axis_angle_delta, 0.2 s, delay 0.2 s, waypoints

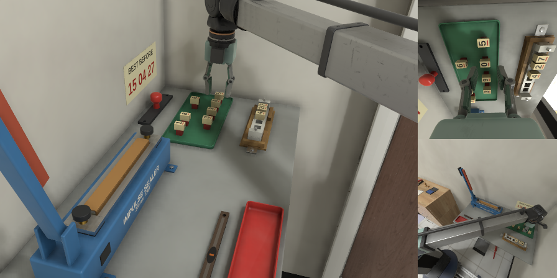R 717 656 922, 0 0 -100, 1 -100 0, 40. Base. Camera -166 467 1345, 82 19 -54, 26 -97 4

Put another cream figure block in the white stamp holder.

position: 0.1 0.5 -1.1; rotation: -0.15 0.67 -0.73 0.7
base: 0.1 0.0 0.0
